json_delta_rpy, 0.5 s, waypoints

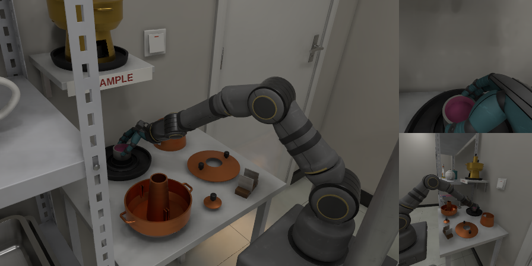R 660 181 862, 32 63 -71, 89 -46 0, 50, tips 13 8 104, 18 70 105, 3 70 105. Base. Camera -100 656 1427, 59 -64 -49, -71 -70 7

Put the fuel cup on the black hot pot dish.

{"arm": {"position": {"x": 1.0, "y": 0.4, "z": -9.6}, "rotation": {"roll": -0.4, "pitch": -0.1, "yaw": 0.1}, "grip": 0.43, "thumb": {"thumb_x": 1.3, "thumb_y": 16.9, "thumb_z": -2.0}, "index": {"index_x": 0.2, "index_y": -10.2, "index_z": -0.8}, "middle": {"middle_x": 0.2, "middle_y": -6.2, "middle_z": -0.9}}, "base": {"forward": 0.1, "left": 0.0, "turn_left": 0.0}}
